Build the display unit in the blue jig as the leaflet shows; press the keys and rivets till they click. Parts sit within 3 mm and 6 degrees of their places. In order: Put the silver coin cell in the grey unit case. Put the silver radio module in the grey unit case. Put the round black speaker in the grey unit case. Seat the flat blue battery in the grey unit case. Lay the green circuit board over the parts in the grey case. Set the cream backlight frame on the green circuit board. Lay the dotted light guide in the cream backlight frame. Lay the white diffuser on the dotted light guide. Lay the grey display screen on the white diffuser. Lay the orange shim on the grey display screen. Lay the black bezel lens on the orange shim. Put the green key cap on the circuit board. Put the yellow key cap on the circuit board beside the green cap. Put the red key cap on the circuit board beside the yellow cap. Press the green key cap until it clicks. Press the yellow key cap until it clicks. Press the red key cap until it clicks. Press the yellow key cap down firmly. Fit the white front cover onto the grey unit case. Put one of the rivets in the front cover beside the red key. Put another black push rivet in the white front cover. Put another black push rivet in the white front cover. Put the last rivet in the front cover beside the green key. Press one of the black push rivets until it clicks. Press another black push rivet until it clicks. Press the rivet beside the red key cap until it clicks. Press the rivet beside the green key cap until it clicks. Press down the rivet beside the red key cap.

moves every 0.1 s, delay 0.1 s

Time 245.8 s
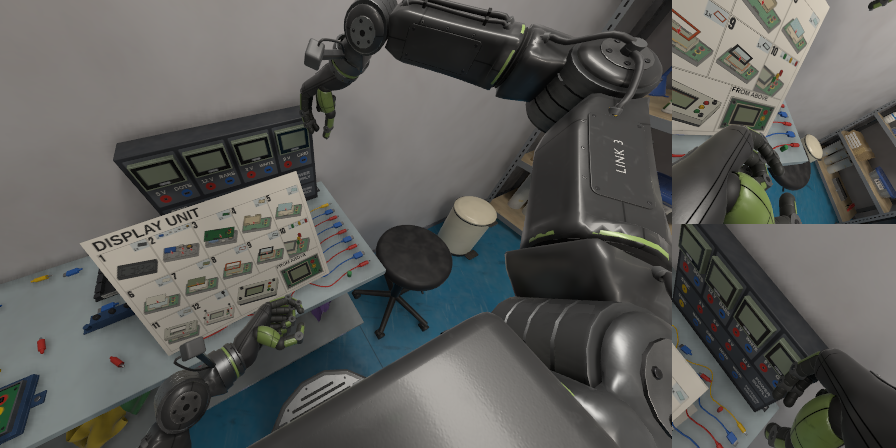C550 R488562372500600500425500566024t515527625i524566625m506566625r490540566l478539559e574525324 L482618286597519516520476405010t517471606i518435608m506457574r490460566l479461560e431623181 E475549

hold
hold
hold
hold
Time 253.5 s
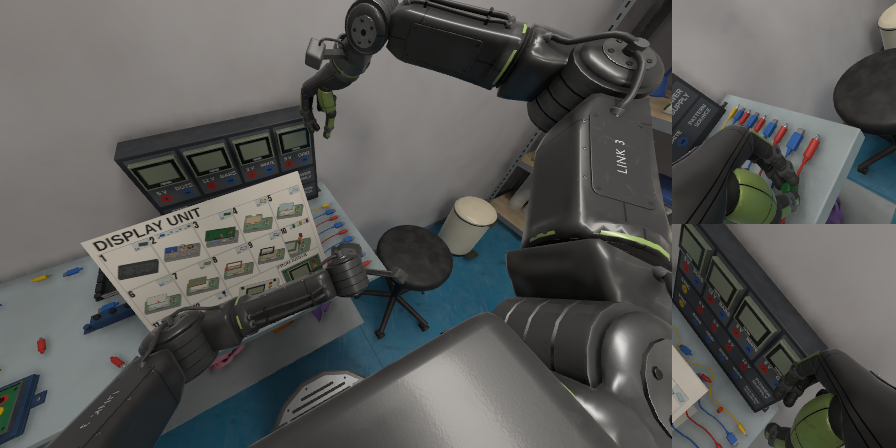C550 R488562372500600500425500567024t515527625i524566625m506566625r490540566l478539559e576525324 L508637325499600505493505400005t515464624i524447624m506442625r490460559l479460554e435599269 E475549

L499485499
L500491499
Li499501500r499499499l500499499
hold
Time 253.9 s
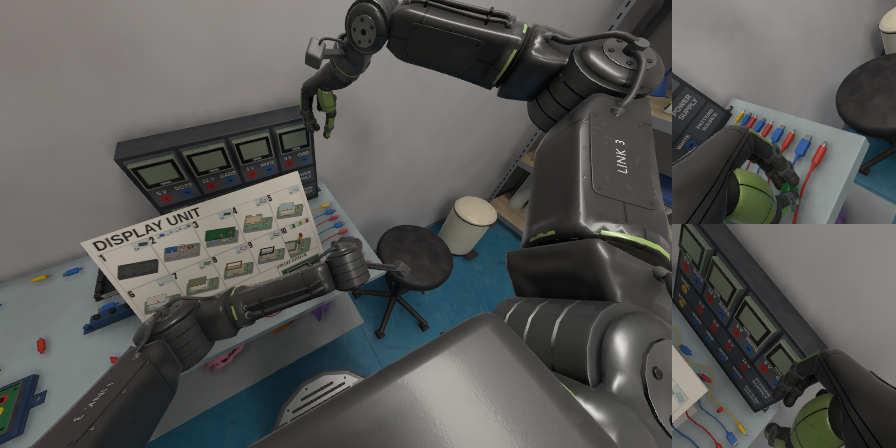C550 R488562372500600500425500567024t515527625i524566625m506566625r490540566l478539559e576525324 L508633325499600505493505400005t515464624i524447624m506442625r491459558l479459552e435597271 E475549

hold
hold
R502506500500496500500 L499490493e497491505
R505514502500492500500 L497482487e492484509
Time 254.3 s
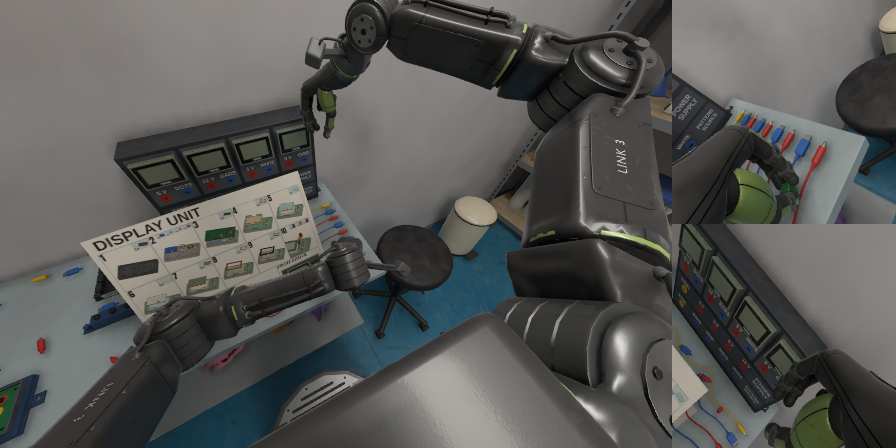C550 R489563372500600500424500565024t515527625i524566625m506566625r490540566l478539559e576525324 L508631324499600505493505400005t515464624i523447625m506442625r490458557l478459552e434595272 E475549

R508522504500489500500 L486480482499500500500t499493498r500499499e483488504
R510528506500486500500 L474483479498499500500e473489500
R511532506501483500500 L468485478498499500500i500502499m500505498e466485499
R511533506501483500500 L466486478498499500500t499492498i500503499m500506498e466488495
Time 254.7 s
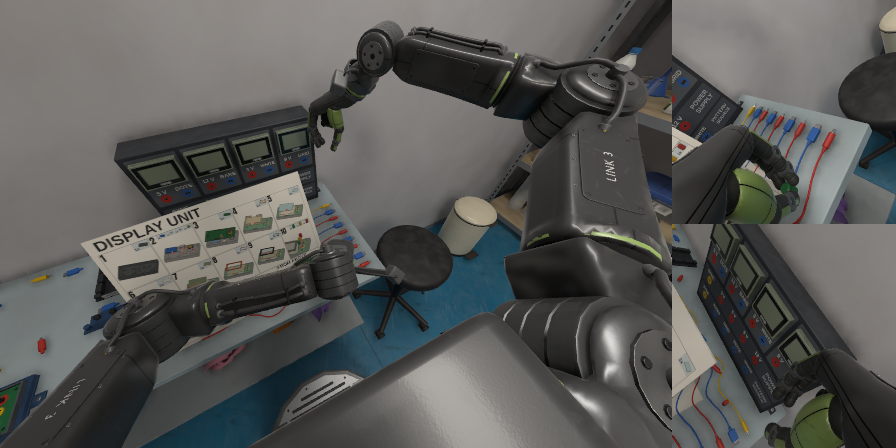C550 R493576375500600500412500547024t515527625i524566625m506566625r490540566l478539559e579533324 L499624315499600503494503400005t515464624i523447625m506442625r490458556l478458552e423589272 E475549

R509536507500483500500 L466486477498498499500t499490497m500506497l500500499e468494490
R507539507500483500500 L467486478498498499500m500507497
R503543508500483500500 L473489483498499500500t500489497
R498546508500485500500 L480492487
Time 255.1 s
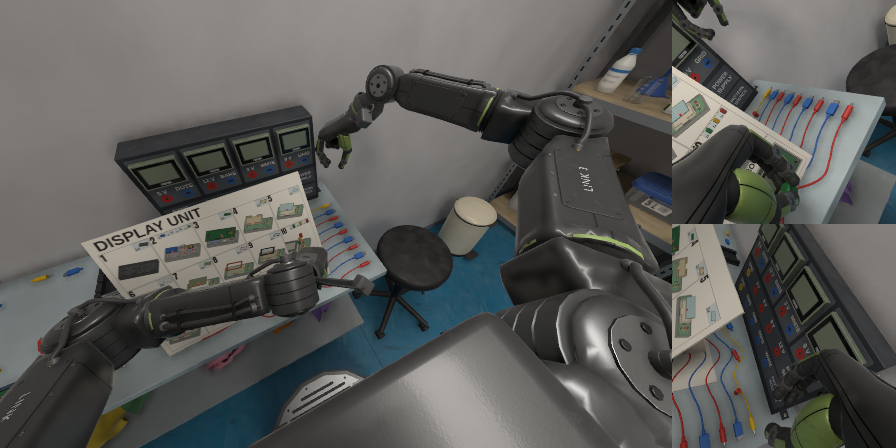C550 R496593379500600499403500523024t515527625i524566625m506566625r490540566l478539559e578544327 L486619307500600501496501400004t515463624i524448625m506442625r490458556l478458551e410588268 E475549

R493548508501487500500 L489495493t499491497
R489547507501489500500e475523510 Lt499494498i499501500m500506498
R486545506501491500500
R484542506501492500500 Lt499493498
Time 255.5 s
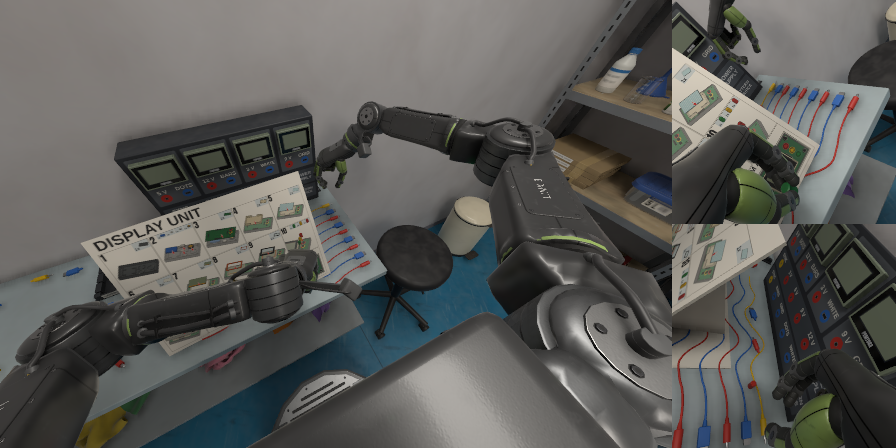C550 R492612382500600499400500507024t515527625i524566625m506566625r490540566l478539559e571552330 L483618305500600500496500400004t515463624i523447625m506442625r490457556l478458551e408587266 E475549

R480535504501495501500 Li500501499m500506497
R477527502502498502500
R478519500502499503500
R483512499
